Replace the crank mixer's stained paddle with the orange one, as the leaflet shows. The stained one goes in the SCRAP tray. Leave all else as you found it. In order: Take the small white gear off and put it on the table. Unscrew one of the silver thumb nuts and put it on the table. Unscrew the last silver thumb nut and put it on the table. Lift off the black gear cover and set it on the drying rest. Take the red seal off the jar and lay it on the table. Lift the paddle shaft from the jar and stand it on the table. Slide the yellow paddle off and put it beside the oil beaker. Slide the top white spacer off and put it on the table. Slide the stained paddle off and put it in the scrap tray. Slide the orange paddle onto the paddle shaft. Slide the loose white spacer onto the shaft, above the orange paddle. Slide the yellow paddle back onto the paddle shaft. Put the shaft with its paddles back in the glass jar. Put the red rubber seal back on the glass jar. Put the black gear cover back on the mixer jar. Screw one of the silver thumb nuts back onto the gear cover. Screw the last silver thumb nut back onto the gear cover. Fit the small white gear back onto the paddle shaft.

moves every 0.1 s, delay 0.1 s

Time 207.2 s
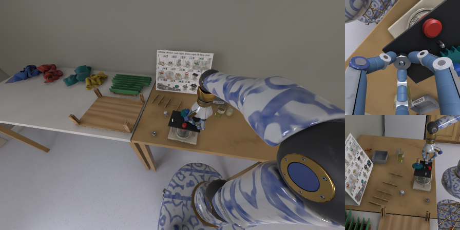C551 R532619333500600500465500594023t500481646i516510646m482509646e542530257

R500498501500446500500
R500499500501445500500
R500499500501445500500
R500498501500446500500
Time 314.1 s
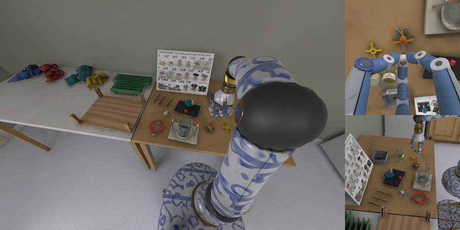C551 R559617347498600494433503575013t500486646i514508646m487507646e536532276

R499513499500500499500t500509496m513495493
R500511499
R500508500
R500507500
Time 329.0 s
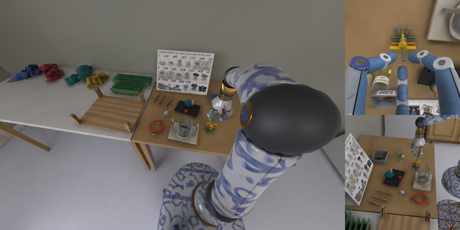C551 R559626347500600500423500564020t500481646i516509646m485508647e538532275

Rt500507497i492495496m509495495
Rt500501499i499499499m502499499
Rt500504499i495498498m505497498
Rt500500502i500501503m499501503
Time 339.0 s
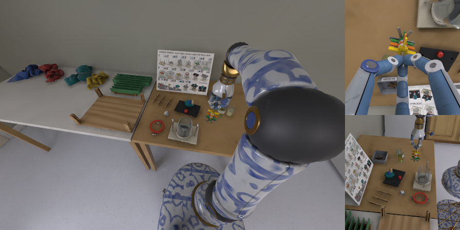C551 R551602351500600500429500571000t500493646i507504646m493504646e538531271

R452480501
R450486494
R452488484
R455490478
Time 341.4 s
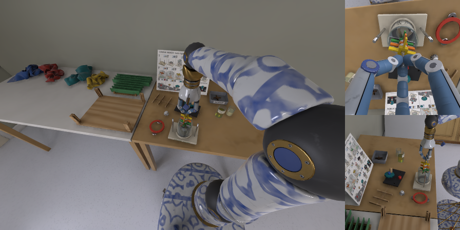C551 R518605340500600500429500571000t500493646i507504646m493504646e540530263

R500530500
R500529500
R500526500
R500519500
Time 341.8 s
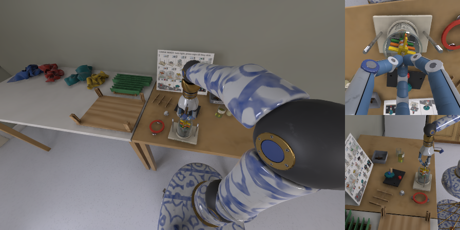C551 R518618340500600500429500571000t500493646i507504646m493504646e538530265

R500512500
R501506500
hold
hold
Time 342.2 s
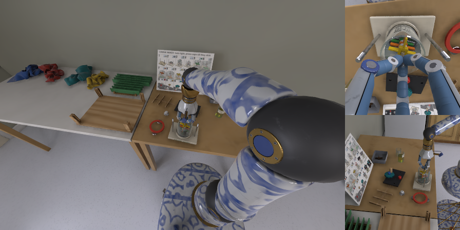C551 R518621340500600500429500571000t500493646i507504646m493504646e537531266

hold
Rt500514492i482489487m518490487
Rt500501500i499500500m501500500
Rt500499500i501500500m499500500
Rt500499500i501501500m499501500
Rt500498499i501500499m499501499
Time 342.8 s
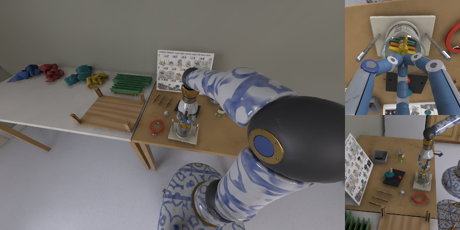C551 R518621340500600500429500571005t500490647i509506647m491506647e537531266

Rt500498499i502501499m499501499
R500500500t500491499i508504499m493504499
Rt500490500i509505500m491505500
Rt500492501i507504501m493504501
Rt500496501
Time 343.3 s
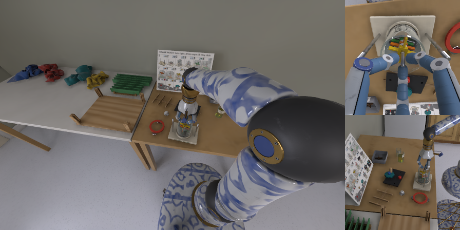C551 R518621340500600500429500571021t500482646i516509646m484509646e537531266

hold
hold
R500494500
R500484500
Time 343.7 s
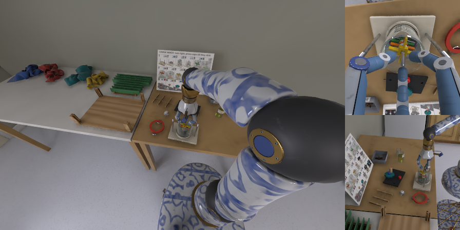C551 R518620340500600500429500571025t500479647i518511647m482511647e537530266

R491478502500498500500t500494500i505503500m495502500
R476479506500493500500t500489500i510505500m490505500
R462485509500490500500t500484500i514508500m486508500
R454492511500488500500t500483500i516509500m484509500e474505515
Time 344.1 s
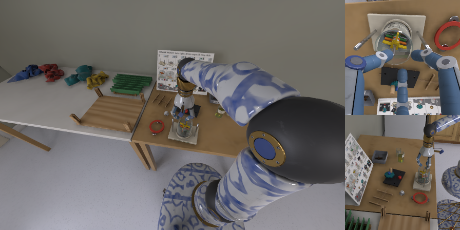C551 R509612342500600500423500564044t500469647i526515647m474515647e535531267

R450498512500488500500t500482500i516510500m483510500
R449501512500488500500t500482500i517510500m483510500
R452507511500488501500t500482500i517510500m483510500
R455517510500488501500t500486500i514508500m487508500
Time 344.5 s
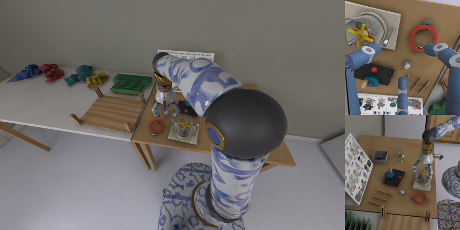C551 R487612347501600500413501550089t500447647i545526647m455526647e521534275

R464530509500488501500
R476541506500489501500
R488545503501489501500
R496543501501488501500
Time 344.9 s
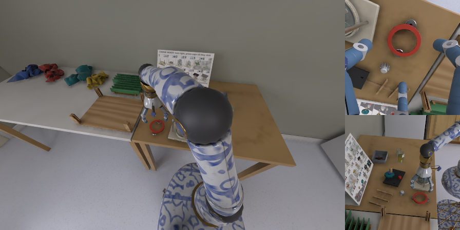C551 R476628350501600499406501534107t500439647i553531647m447531647e511540282

R501531500500491501500
R502514500500496501500
hold
hold
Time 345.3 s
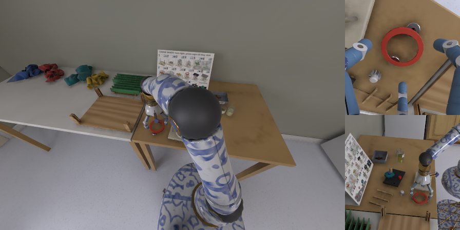C551 R476636350500600499403500526107t500439647i554531647m447531647e510541284

hold
R500512501t500501500i498499500m501499500
R500524502
R500528502
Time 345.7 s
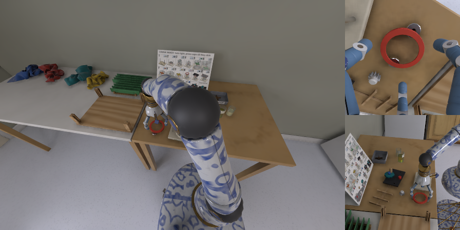C551 R476641350500600499403500526105t500439647i553531647m448531647e509542286

R501524500
R501518499
R500512500
R500506500
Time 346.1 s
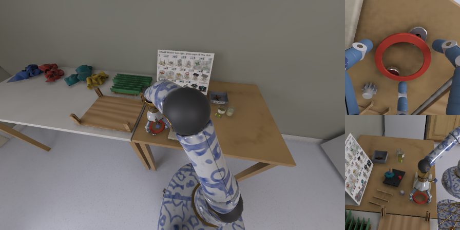C551 R476649350500600499403500526104t500440647i552530647m448530647e506544289

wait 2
Rt500502500i498499500m502499500
Rt500504500i496498500m504498500
hold
Rt500503500i496498500m504498500
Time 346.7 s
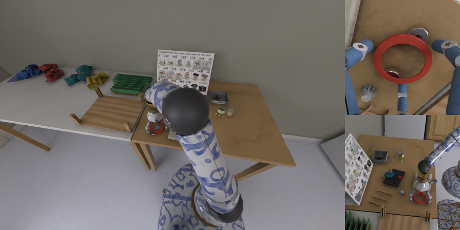C551 R476650350500600499403500526099t500442647i550529647m450529647e506544289

Rt500502500i496497500m504498500
Rt500502500m504498500
Rt500502500i497498500m503498500
Rt500503500i500501500m499500500
Rt500503500m499500500
Rt500501500i497498500m503498500
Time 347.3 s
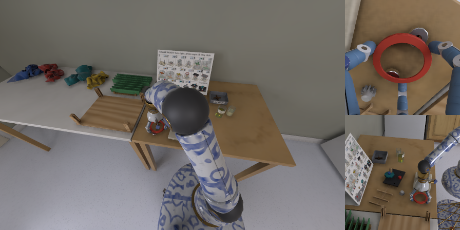C551 R476650350500600499403500526093t500446647i547527647m452527647e506544289

Rt500503500i492494500m509495500
Rt500507500i487492499m514492499
hold
Rt500508500i488495499
Rt500508499m512494499
Ri488496499
hold
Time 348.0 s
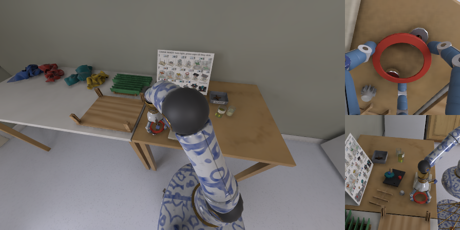C551 R476650350500600499403500526089t500447647i545526647m454526647e506544289

R500499500
R500495500e498499496
R500491500
R500486500
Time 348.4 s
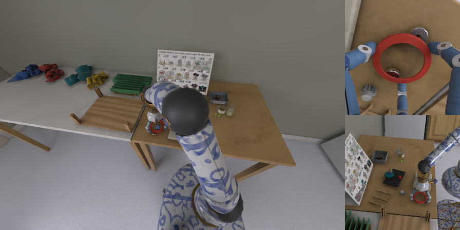C551 R476649350500600499403500526089t500447646i545526647m454526647e506544288

R501484500
R500489500
hold
R500500500
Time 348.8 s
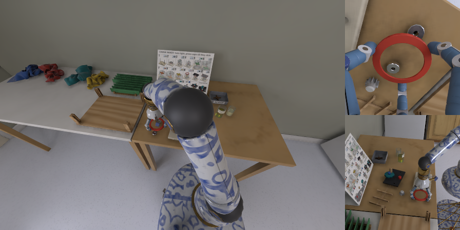C551 R476644350500600500403500526089t500447646i545526647m454526647e508543286

hold
R501497501
R506483505500505500500
R513469510500509500500
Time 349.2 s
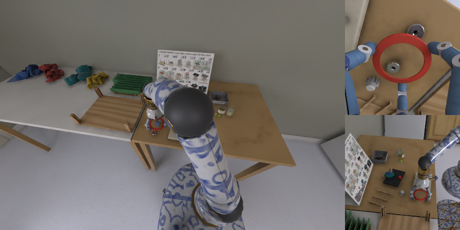C551 R477641351500600500404500529089t500447646i545526647m454526647e509542286

R524464516500511500500
R534465521500512500500
R542469519500512500500
R546471512500511499500
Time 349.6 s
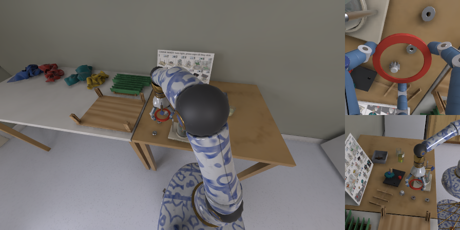C551 R490626359499600500411500545089t500447646i545526647m454526647e515539285

R547473499500511499500
R545474486500512500500
R541477472500512500500
R534483463499512499500
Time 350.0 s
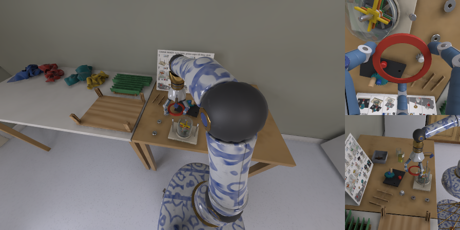C551 R509615354499600500420499560089t500447646i545526647m454526647e527533276

R525496462499511499500
R517508468499510499500
R508509481499507499500
R502503493
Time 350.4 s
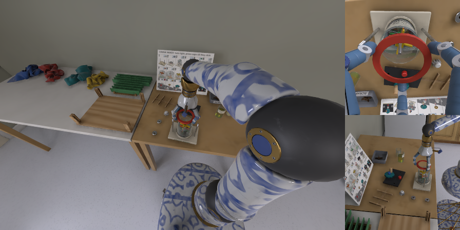C551 R517616341500600500429500570089t500447646i545526647m454526647e537530266

hold
R500500500
R500502500
R500510499
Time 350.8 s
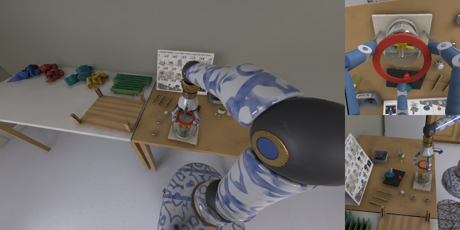C551 R518616341500600500429500571089t500447646i545526647m454526647e537530266

R501518499500500501500i488496499
R501519499
R500515499
R500511500499500500500
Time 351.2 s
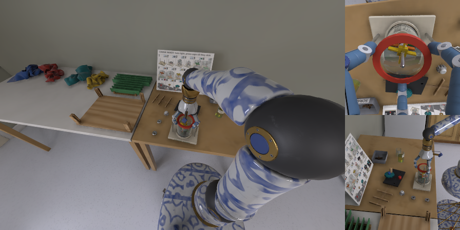C551 R518624340499600499429500571089t500447646i545526647m454526647e536531267

R500509500
hold
R500501500
hold
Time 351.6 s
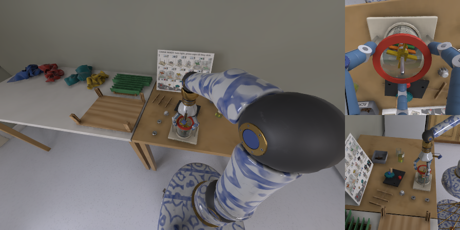C551 R518626340499600499429501571089t500447646i545527647m454526647e535531269

hold
Rt500505500i491497499m510495499
Rt500502500i497499500m503498500
Rt500499500i501500500m499500500
Rt500499500i501501500m499501500
Rt500498500i502501500m499501500
Rt500498500i502501500m498501500
Rt500494500i505503500m495503500
Rt500493500i506503500m494504500
hold
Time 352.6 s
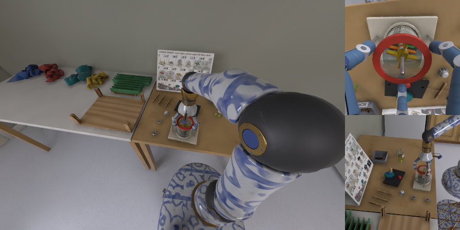C551 R518626340499600498429501571099t500442647i549529647m450528647e535531269

Rm498502500
hold
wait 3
R500498500
R500488500
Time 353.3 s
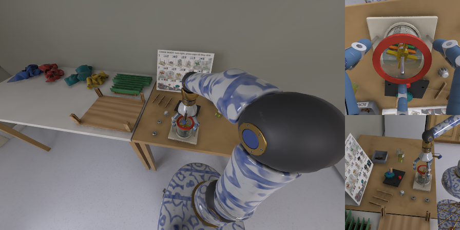C551 R518626340499600498429501571107t500438647i553531647m447531647e535531269

R501477502501500500500t500505500i498499500m502499500
R504471514501501500500t500508500i496498500m504498500
R506472528500502500500t500507500
R509486542500503500500t500503500i496498500m504498500
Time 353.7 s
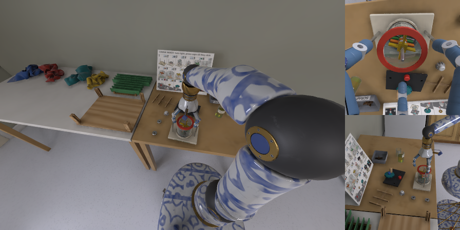C551 R519616345499600500430500571100t500443647i551529647m449530647e534531270

R511501551501503500500i496498500m504498500e470513541
R513509555501503499500i497498500m504498500
R513511555501503499500t500501500m503498500
R513512555502503500500t500499500i498499500
